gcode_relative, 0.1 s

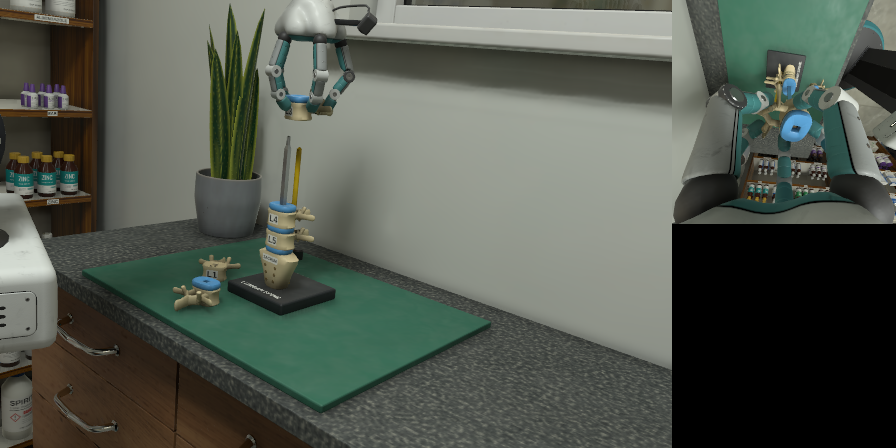R 552 168 336, 3 0 -100, -88 47 -2, 51, tips 0 -33 147, 29 -9 146, 21 29 147, -18 26 146, -32 -10 146. Base. Camera 87 -687 391, 52 82 -24, 85 -51 10

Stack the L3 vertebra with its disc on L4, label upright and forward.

G91 G1 X-1.8 Y5.0 Z-3.6 A0.0 B-0.2 C2.7 S36.3
